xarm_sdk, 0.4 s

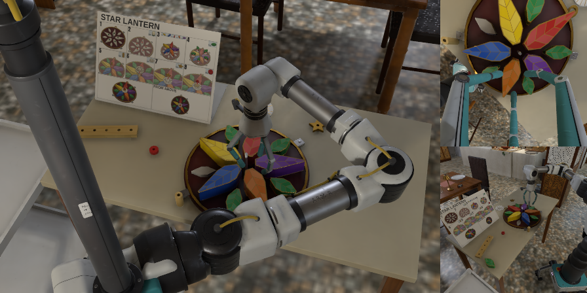R 372 -427 128, -3 0 -100, -23 -97 1, 57, tips 0 -35 199, 30 17 199, -30 18 200. Base. Camera -441 -74 1304, 60 -19 -78, -34 -94 -4
arm.set_servo_cartesian([372.4, -426.5, 127.6, 179.6, 1.5, -13.4])
arm.set_gripper_position(277)
arm.move_thumb(0.0, -35.0, 198.9)
arm.move_index(30.0, 17.4, 199.4)
arm.move_middle(-30.2, 17.7, 200.0)
base.move(0.0, 0.0, 0.0)

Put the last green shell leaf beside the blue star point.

arm.set_servo_cartesian([444.6, -312.5, 111.1, 180.3, 1.3, 7.8])
arm.set_gripper_position(279)
arm.move_thumb(0.0, -34.7, 198.9)
arm.move_index(30.2, 17.4, 199.4)
arm.move_middle(-30.2, 17.5, 200.0)
base.move(0.1, 0.2, 0.0)
